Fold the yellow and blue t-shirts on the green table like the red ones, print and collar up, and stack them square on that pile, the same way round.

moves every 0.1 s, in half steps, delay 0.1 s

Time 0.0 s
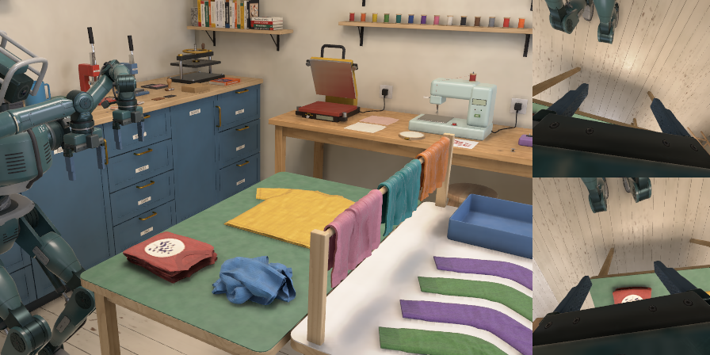C519 R369635639500600500545500589110e314591588 L380636724499600500545501589110e353582794

hold
B501501500
B502503500
B505506499
B507509498
B510512498
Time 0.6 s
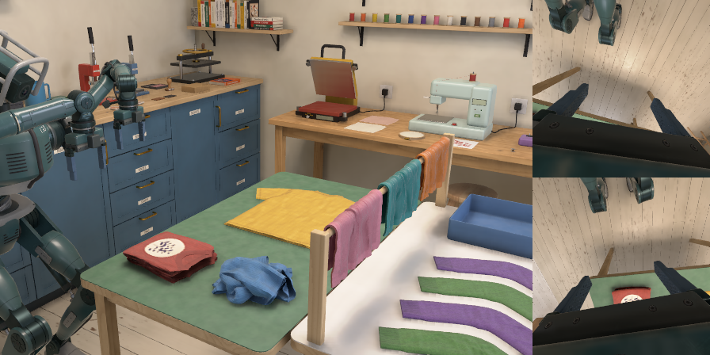C519 R371635640500600500545500589110e316591589 L383636725499600500545501589110e356582795

B512515498
B515518498
B517521497
B519523497
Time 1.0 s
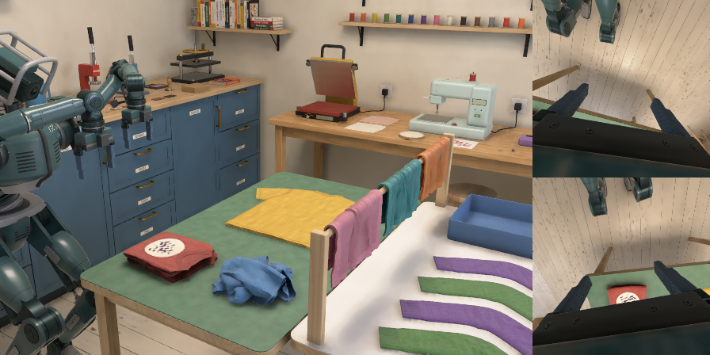C519 R378635643500600500546500589110e324591593 L390636728499600500546501589110e365582798

B521525496
B523527496
B525530495
B526532495
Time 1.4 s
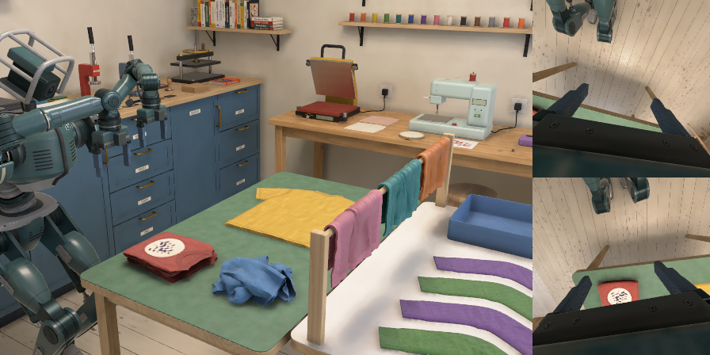C519 R390635647500600500547500588110e337591598 L403636732499600500547501588110e380582803

B527534495
B529536495
B531537495
B532538495
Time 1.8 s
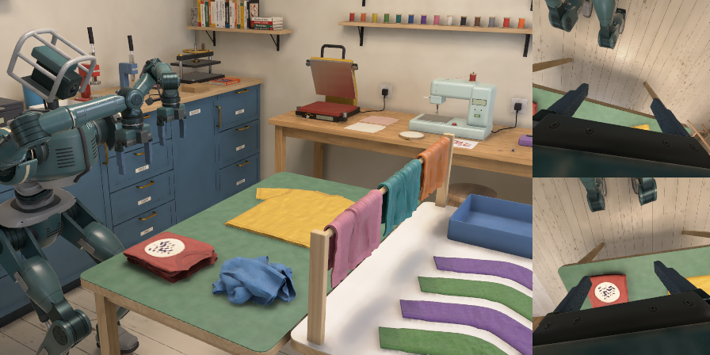C519 R409635654500600500548500588110e353591605 L424636739499600500548501588110e399582810

B532538495
B533540494
B533540494
B533541494
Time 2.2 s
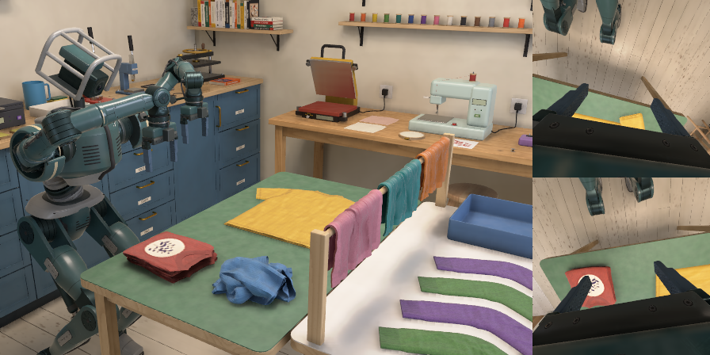C519 R426635660500600500549500587110e371591613 L442636744499600500549501587110e421582816

B534541494
B534540494
B533540494
B533540494
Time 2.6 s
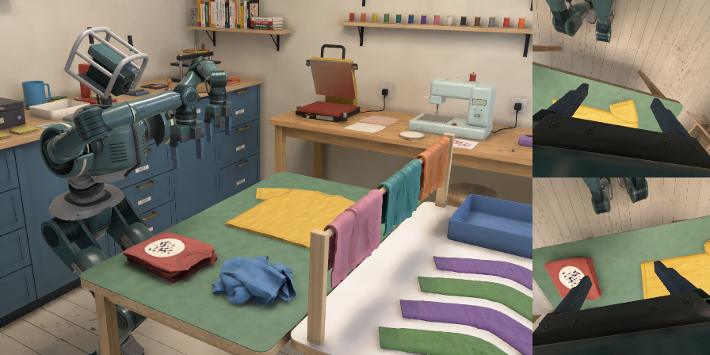C519 R446635666500600500551500586110e390591620 L463636750499600500551501586110e443582823

B532539494
B532538495
B531537495
B529535495
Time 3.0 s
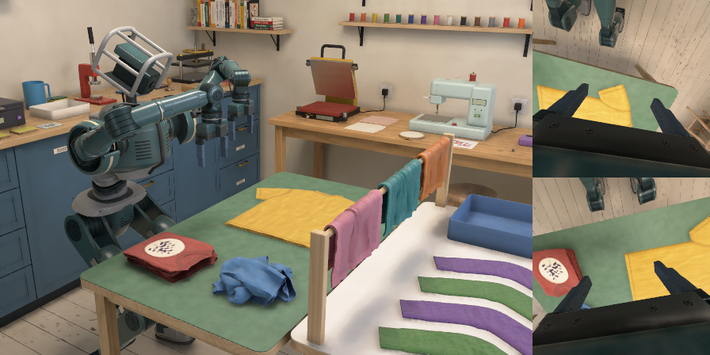C519 R465635672500600500552500585110e408591627 L483636756499600500552501585110e465582828

B528534495
B526532495
B525530495
B522527496
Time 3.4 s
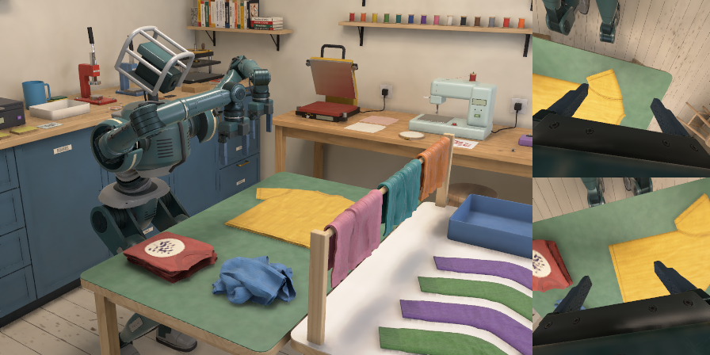C519 R483635677500600500554500584110e423591632 L503636761499600500554501584110e483582833

B521526497
B519523497
B517521497
B514517497
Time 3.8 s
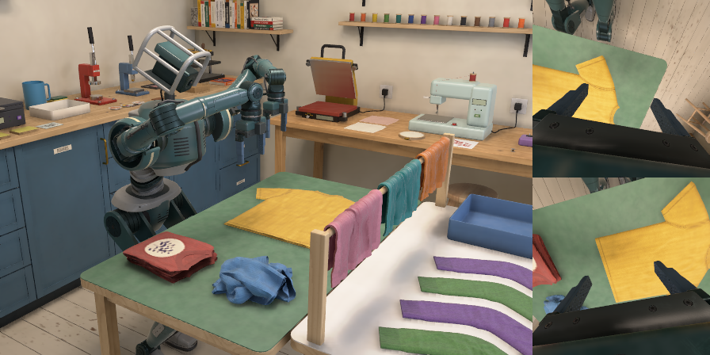C519 R494635681500600500554500584110e434591636 L515636764499600500554501584110e496582836

B512515498
B510512498
B508509499
B505506499
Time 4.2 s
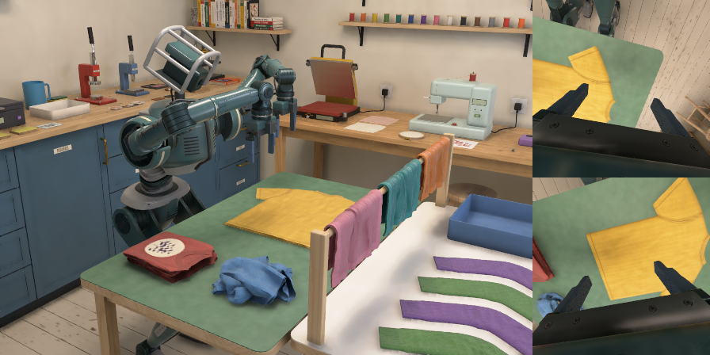C519 R501635682500600500555500584110e440591638 L522636765499600500555501584110e503582838

hold
hold
hold
hold
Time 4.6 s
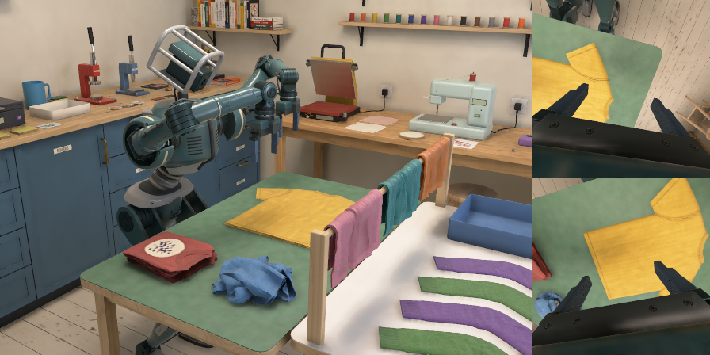C519 R501635682500600500555500584110e441591638 L522636765499600500555501584110e504582838

hold
hold
L500500498498498502500
L501498496493494505500
L500496492486488509500
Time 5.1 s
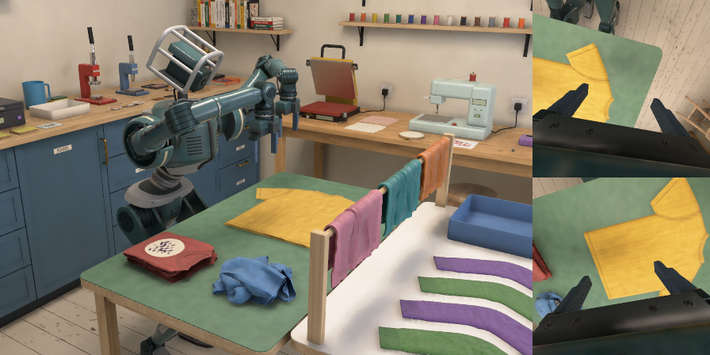C519 R501635682500600500555500584110e441591638 L522636765498600499554502584110e504583839

L501494488479480512500e496520520
L502492482474474517500e495524523
L503488476468470524500e498534526
L506482473461466528500e499546531
